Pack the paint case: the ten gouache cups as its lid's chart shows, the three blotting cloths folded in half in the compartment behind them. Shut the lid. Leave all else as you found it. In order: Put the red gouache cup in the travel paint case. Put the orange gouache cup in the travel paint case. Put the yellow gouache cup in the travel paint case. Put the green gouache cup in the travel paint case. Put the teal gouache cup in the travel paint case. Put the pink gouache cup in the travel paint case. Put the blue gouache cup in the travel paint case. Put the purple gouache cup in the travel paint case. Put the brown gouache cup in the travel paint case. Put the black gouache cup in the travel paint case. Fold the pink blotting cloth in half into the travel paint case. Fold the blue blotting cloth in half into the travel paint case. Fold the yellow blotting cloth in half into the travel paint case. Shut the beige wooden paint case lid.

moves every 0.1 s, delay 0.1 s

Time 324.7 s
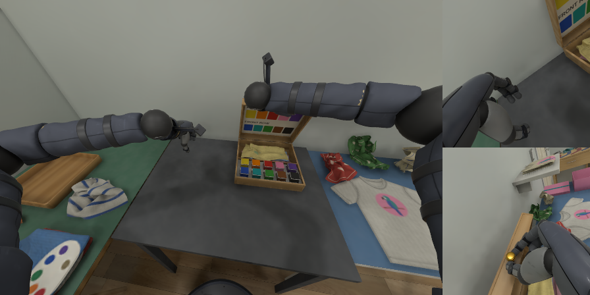C542 R554564385513553584599500485004t516534624i516560626m507544565r490542558l479541553e585531301 L467595361503599517485517403045t515483624i524424625m506423626r490460566l479461560e386551300 E505542

R498503488e501491496
R498502491e501494497
R499501494
R499501496t501505499i501494498
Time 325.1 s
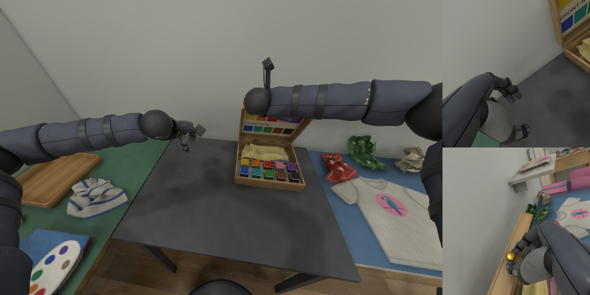C542 R554566380513553584599500485004t516534624i516560626m507545565r490542558l479541553e585527300 L467595361503599517485517403045t515483624i524424625m506423626r490460566l479461560e386551300 E505542

Rt501506499i501493498
hold
R500499499m500500499l500500499
Rr500501499
R500499498
R499500497t500506498i501492498
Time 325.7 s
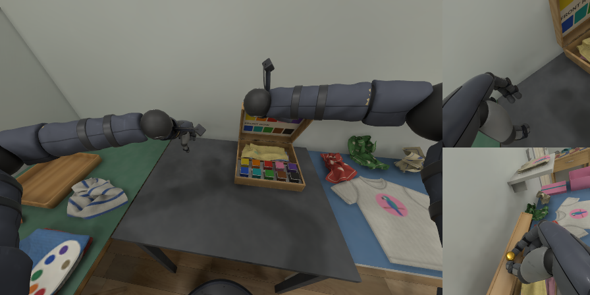C542 R554566380513553584599500485003t516534624i516560626m507545565r490542558l478541552e585527300 L467595361503598517485517403045t515483624i524424625m506423626r490460566l479461560e386551300 E505542

R499501495
R499502492e500495498
R498504489t501506498i501492497l500501500e499491497
R498506487t501507498m500500499r499500499e499492497
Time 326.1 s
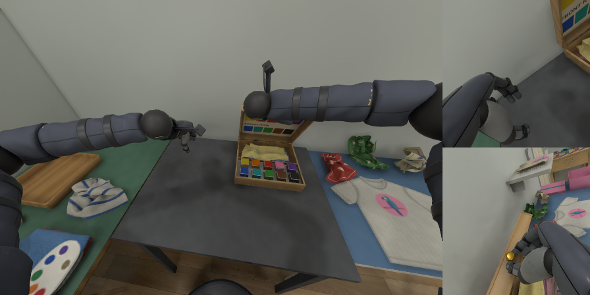C542 R553567377513553584599500485003t515534624i516559626m507545564r490543557l478541552e586527299 L467595361503599517485517403045t515483624i524424625m506423626r490460566l479461560e386551300 E505542

R497507484i501492497l500501499
R497509482e501497498
R497510481e499493498
R497512480i501491497r500501499e498493498
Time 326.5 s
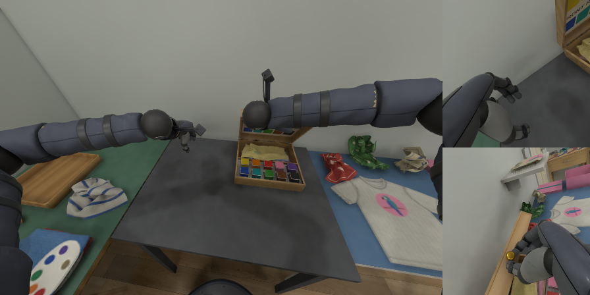C542 R552571371513553584599500485002t516535624i516559625m507545564r489543557l478542551e586524298 L467594361503599517485517403045t515483624i524424625m506423626r490460566l479461560e386551300 E505542

R497514479m500501499e499499500
R497515479t501507498e498500501
R497515481e495496500
R497516481t501508498e493496501
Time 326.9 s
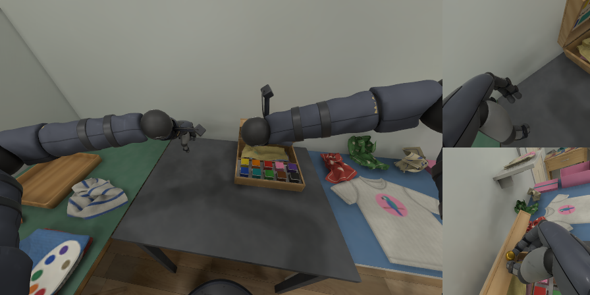C542 R551579361513553584599500485001t515535624i516558625m507545563r490543556l478542551e584522298 L467595361503599517485517403045t515483624i524424625m506423626r490460566l479461560e386551300 E505542

R496516482
R497517483
R497518483i502490497
R497519484t499500500i500498500e494507505
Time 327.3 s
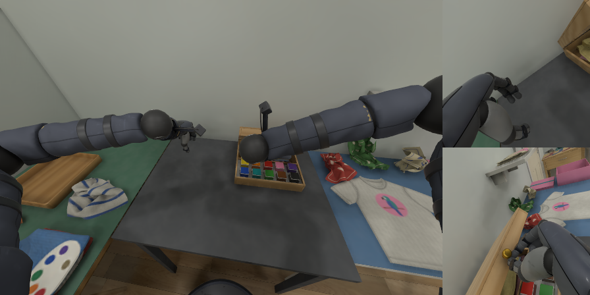C542 R550586354513553584599500485000t516541623i517553623m507545563r490543556l478542551e583525300 L467595361503598517485517403045t515483624i524424625m506423626r490460566l479461560e386551300 E505542

R498520486i500500501m500499501r500499501l501499501e489501504
R498521487t499498502i499503502m499498512r500497510l501497509e488501505
R498521487t500500501i500499501
R498522488t500502501i500497501
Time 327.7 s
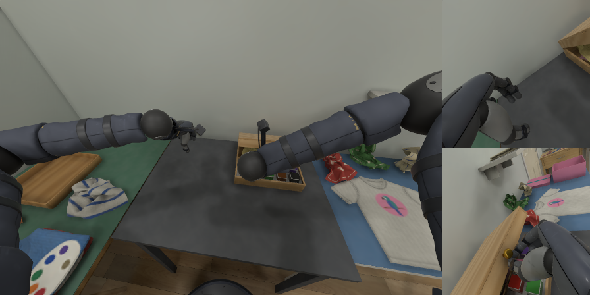C542 R549595348513553584599500485000t515539624i516556626m506543572r490540564l479539558e579527302 L467595361503598517485517403045t515483624i524424625m506423626r490460566l479461560e386551300 E505542

R499521489t500504500i501495500r500500502
R499521491t500504499i501495498
R498520493t501510497i502488496m500500497r500500497l501500498
R498519494t501511497i502488496l501500497
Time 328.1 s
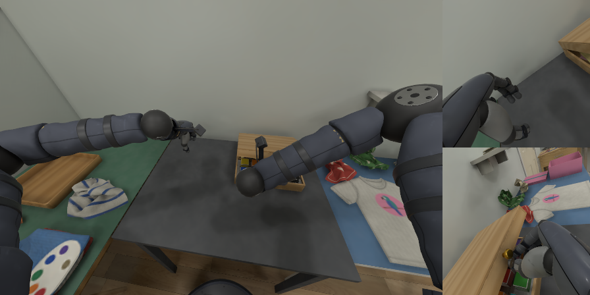C542 R548603344513553584599500485000t515541624i516553626m506543574r490540566l479539560e577532305 L467595361503598517485517403045t515483624i524424625m506423626r490460566l479461560e386551300 E505542

R499518495t501511496i502487495m500500497r500500497
R499517496t501512496i502486495m500500497r500500497l501500497
R499515497t502513495i503485494m500500497e500516503
R499514498m500500497r500500497l500500498e501516503
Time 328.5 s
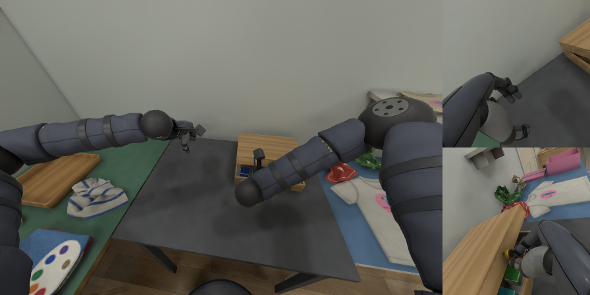C542 R548611341513553584599500485000t515543624i516553626m506544570r490540562l479539556e575538307 L467595361503598517485517403045t515483624i524424625m506423626r490460566l479461560e386551300 E505542

R500513498m501500497r500501497l500500498
R499511499m501500497l500500498
R499510500m500500497r500501497l500501498
R499507501m500500497l500501498
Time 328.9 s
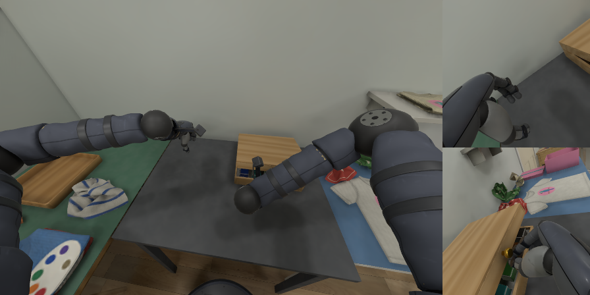C542 R548617340513553584599500485000t515543624i519552626m507544566r490541558l479539553e574544308 L467595361503598517485517403045t515483624i524424625m506423626r490460566l479461560e386551300 E505542

R500503502m500501498r500501498
Rm500501498r500501499l500501499
R500500500m500501499r500501499l500501499
Rr500501499l500501499
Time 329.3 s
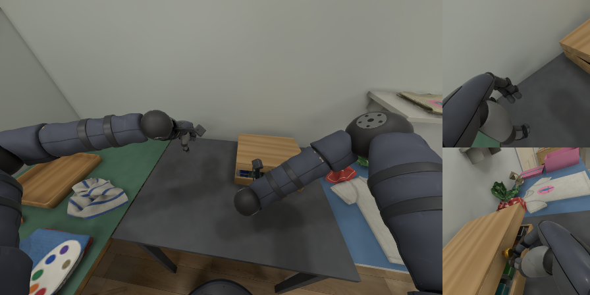C542 R548618339513553584599500485000t515543624i519552626m507545563r490542556l478541551e574545308 L467595361503598517485517403045t515483624i524424625m506423626r490460566l479461560e386551300 E505542

R500500501t501511495i501487494l500501499
Ri501487495
hold
Rt500508496i499490496m500501499r499501499
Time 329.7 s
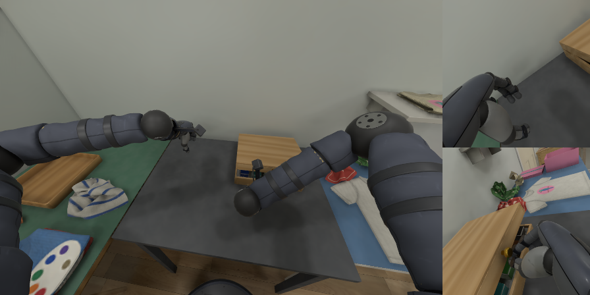C542 R548618339513553584599500485000t515543623i520552626m507545563r490543556l478542551e574545309 L467595361503598517485517403045t515483624i524424625m506423626r490460566l479461560e386551300 E505542

R500500501t500501499i498497499r499501500
R500501501m500499502r500500502l501499502
R500503500t500502499i500498499m500499504r500499503l501499503
R500504500m500499504r500498503l501499503
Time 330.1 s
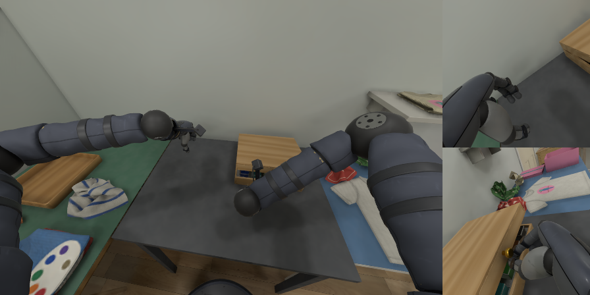C542 R548618339513553584599500485000t515541623i518553626m507545564r490543557l478541552e574545308 L467595361503598517485517403045t515483624i524424625m506423626r490460566l479461560e386551300 E505542

R500505500m500500503r500499502
R500506500i500497499r500499502
R500507499
R500507499l500500501
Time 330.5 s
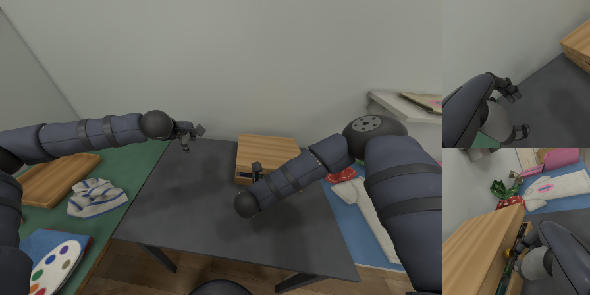C542 R548621339513553584599500485000t515541623i518553626m507544567r490541560l478540554e574547309 L467595361503598517485517403045t515483624i524424625m506423626r490460566l479461560e386551300 E505542

R500507499
R499507499m500499501
R499507499l501500500
R500506499
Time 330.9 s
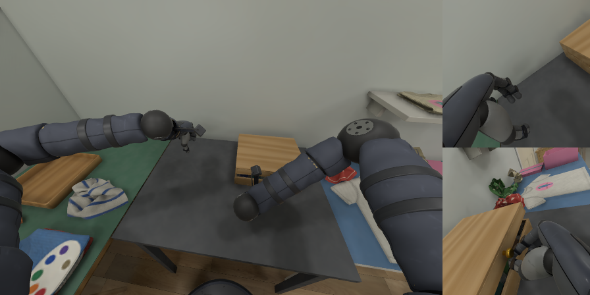C542 R547624338513553584599500485000t514541623i517553626m507544568r490541560l478540555e573550309 L467595361503598517485517403045t515483624i524424625m506423626r490460566l479461560e386551300 E505542

R500506499
R500506499
R500505499
R500505499t501503499i501495498
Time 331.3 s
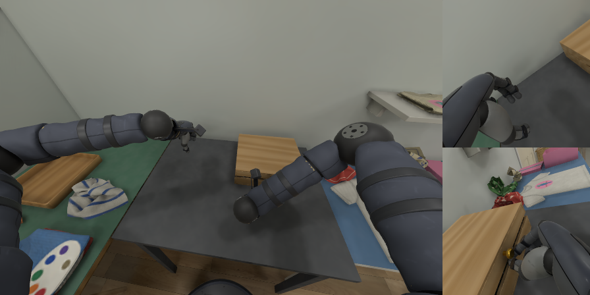C542 R547627338513553584599500485000t514542623i517553626m507543568r490541560l479540555e572552309 L467595361503598517485517403045t515483624i524424625m506423626r490460566l479461560e386551300 E505542

R500505499t501506498i501492497m500500499
R499505499t501505499i500494498m500501498r500501499l500500499
R499504500t501506499i500493498
R500504500t502507498i501491497m500501498r500501498l500501498
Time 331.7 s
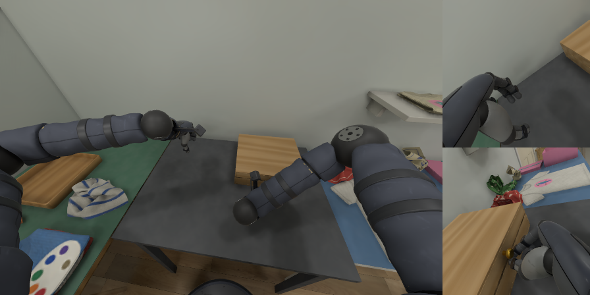C542 R547629338513553584599500485000t514542623i517553626m507544567r490542560l478540554e571554310 L467595361503598517485517403045t515483624i524424625m506423626r490460566l479461560e386551300 E505542

R500503499t502509497i502489496m500500498r500501498
R500503499t502510497i502487495m500500497r500501497l500501498
Rt502512497i501486495
R500502500t502511496i501487495m500501498l500500499
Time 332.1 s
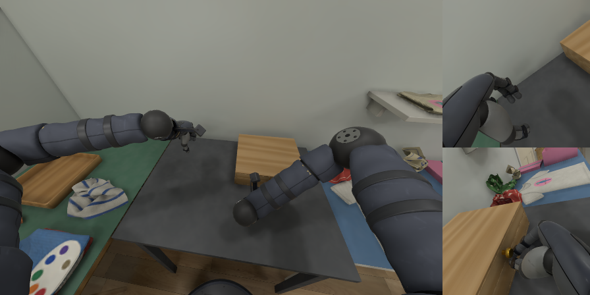C542 R547631338513553584599500485000t514543624i517552626m507544564r490543557l478542552e571555310 L467595361503598517485517403045t515483624i524424625m506423626r490460566l479461560e386551300 E505542

Rt502503499i501496499r500501499l500500499
Rt502502499m500500501r500500501l501500501
Ri501497499m500499503r500499502l501499502
Rm500499504r500498503l501499503
hold
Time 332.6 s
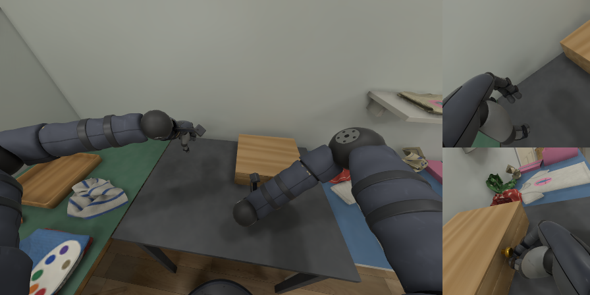C542 R547631338513553584599500485000t514542624i517553626m507544565r490542558l479541553e571555310 L467595361503598517485517403045t515483624i524424625m506423626r490460566l479461560e386551300 E505542

Rt501503499m500500502r500499502
hold
R500501499
Rt501502499
hold
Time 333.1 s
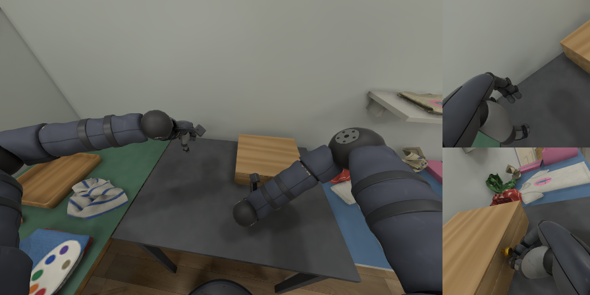C542 R547631337513553584599500485000t514542624i517553626m507544567r490541560l479541554e571555310 L467595361503598517485517403045t515483624i524424625m506423626r490460566l479461560e386551300 E505542

Rl500500501
Ri501497499
Rm500500501
R500499497499500500500t501500499i500500499m500499503r500500502l500499501
R499497492497500500500t501493500i500506500m500499505r500499503l501498503
R498493486495500500500t501490500i499510500m500500505r500498503l501499504
R498490483492499501500i498509501m500500504r500499503l501499503
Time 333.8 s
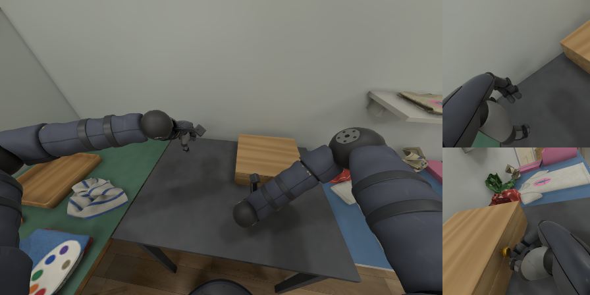C542 R547631336513555583599500485000t514540623i517554625m507543570r490541562l478539556e571555310 L467595361503598517485517403045t515483624i524424625m506423626r490460566l479461560e386551300 E505542

R499485486490498502500t500491500i498509500
R500482491488498502500t500493501i499506500l500500501
R499480495487497501500t500491501i499508500r500501501
R500479497488497501500t500495501
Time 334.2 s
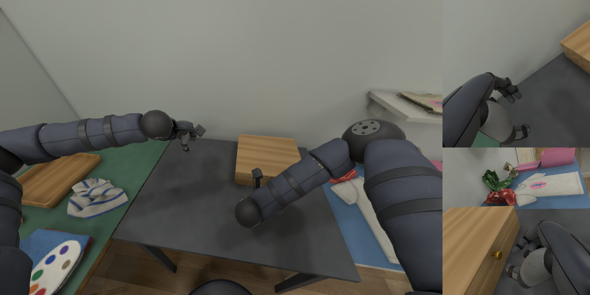C542 R546625330510566574599500487011t515528624i516565626m507543574r490540565l479538559e576548308 L467595361503598517485517403045t515483624i524424625m506423626r490460566l479461560e386551300 E505542

R501477498488496501500t500492500i499509500
R501474499488495501500t501496500i500504500
R502470501490495500500t501491500i500509500
R503468503492495500500t500497500i500503500
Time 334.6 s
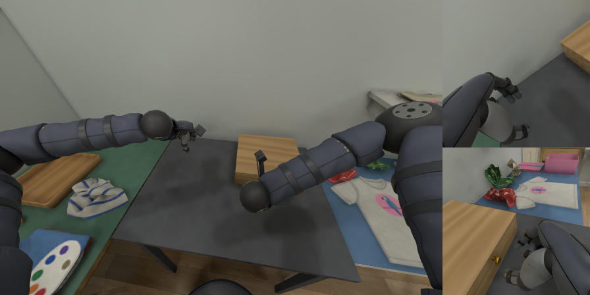C542 R546616328504579561600500493024t515520624i515574626m507543574r490540566l479539560e583537304 L467595361503598517485517403045t515483624i524424625m506423626r490460566l479461560e386551300 E505542

R503467505493494500500t500491500i500509500
R503468505493494500500t500496500i500503500
R503468505493494500500t500490500i500509500
R503468504493495500500t500496500i500503499
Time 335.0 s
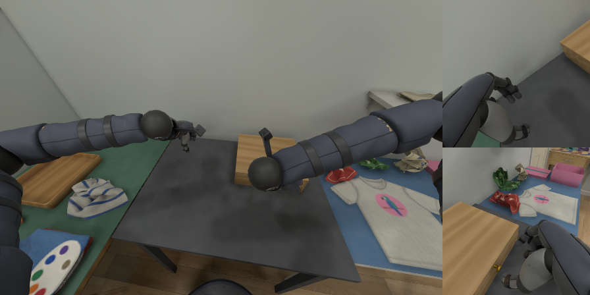C542 R547602329499586552600499502035t515512624i515582626m507543574r490540566l479539560e590526297 L467595361503598517485517403045t515483624i524424625m506423626r490460566l479461560e386551300 E505542

R503471504494495500500t500492500i500507499e511480483
R502477504495496500500t500494500i500506500e508485487
R501484503497497500500i500505500
R501491501
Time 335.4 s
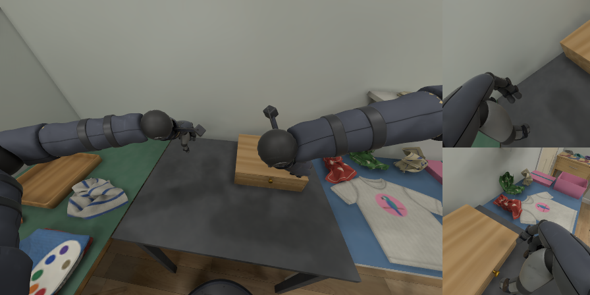C542 R548590331496590543600500509047t515504625i515590625m507543574r490540566l479539560e596519290 L467595361503598517485517403045t515483624i524424625m506423626r490460566l479461560e386551300 E505542

hold
R500499500
hold
R500500500
R500500500499500500500
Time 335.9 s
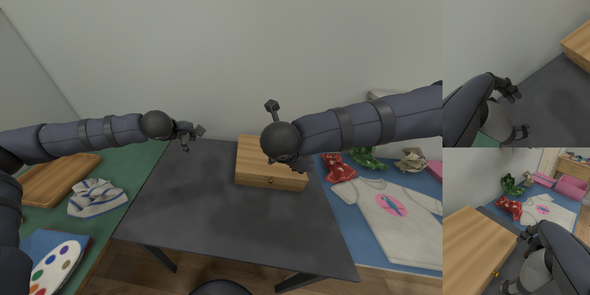C542 R549587331495590543599500511050t515502625i515591625m507543574r490540566l479539560e596518289 L467595361503598517485517403045t515483624i524424625m506423626r490460566l479461560e386551300 E505542

hold
hold
hold
hold
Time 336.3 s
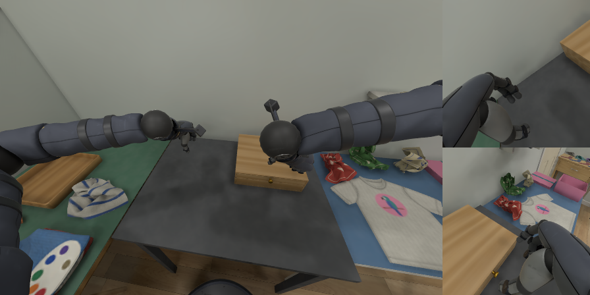C542 R548588331495591542599500511050t515502625i515591625m507543574r490540566l479539560e596518289 L467595361503598517485517403045t515483624i524424625m506423626r490460566l479461560e386551300 E505542

hold
hold
hold
hold
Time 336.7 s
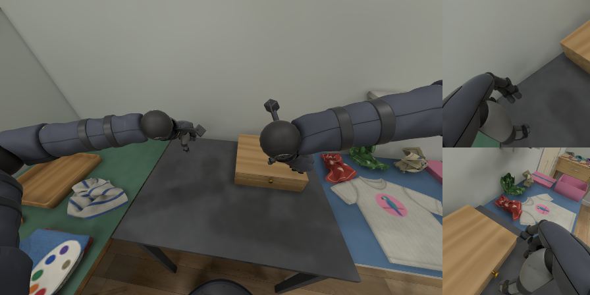C542 R548588331495591542599500511050t515502625i515591625m507543574r490540566l479539560e596518289 L467595361503598517485517403045t515483624i524424625m506423626r490460566l479461560e386551300 E505542

hold
hold
hold
hold
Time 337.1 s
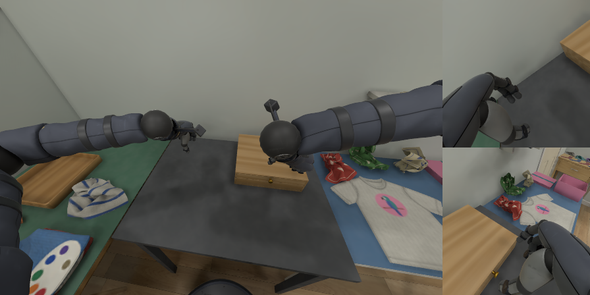C542 R548588331495591542599500511050t515502625i515591625m507543574r490540566l479539560e596518289 L467595361503598517485517403045t515483624i524424625m506423626r490460566l479461560e386551300 E505542

done
